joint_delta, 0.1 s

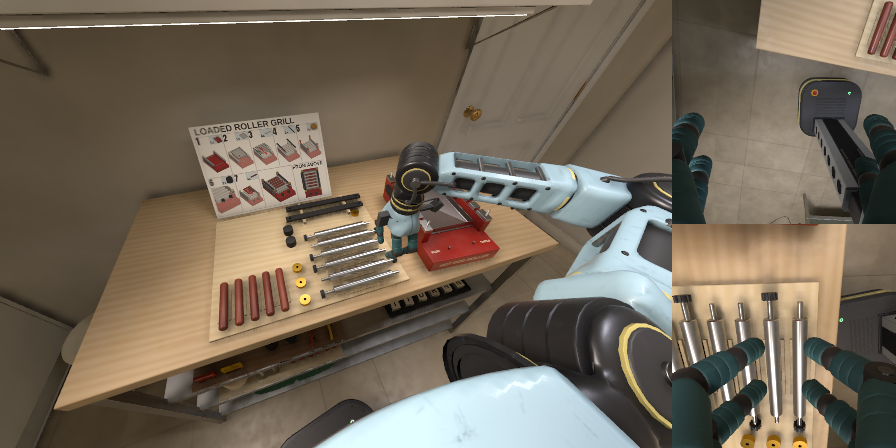R joints 115 87 -113 132 -92 89 56, 360 -321 133, 6 -3 -100, -98 20 -6, 28, tips 19 -22 131, 19 22 131, -19 22 131, -19 -22 131. L joints 6 126 23 105 134 -104 116, 349 339 388, 0 0 -100, 0 -100 0, 112, tips 19 66 131, 19 -66 131, -19 -66 131, -19 66 131. Torso joints 717. Base. Head -28 46. Camera 123 -39 558, 61 -33 -72, -48 -88 0

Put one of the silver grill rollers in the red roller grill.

R484399443537467415626499t500500500i500500500m500500500r500500500 L501500500500500500500500
